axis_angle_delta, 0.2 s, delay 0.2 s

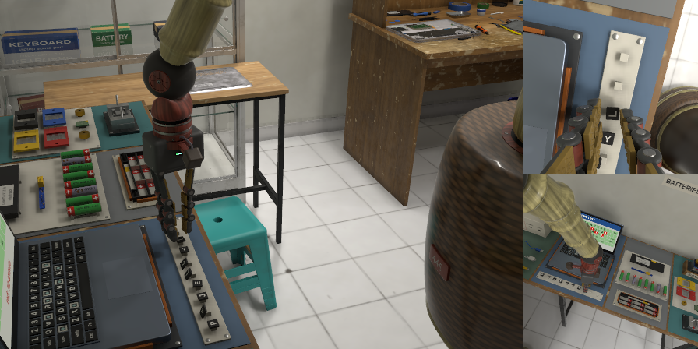R 577 -243 43, 1 0 -100, -93 -37 -1, 20. Base. Camera 598 671 628, -16 -87 -47, -98 18 1

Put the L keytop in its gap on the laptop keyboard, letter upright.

position: -0.2 -0.1 -0.5; rotation: -0.04 0.06 -1.00 5.1
base: 0.0 0.0 0.0
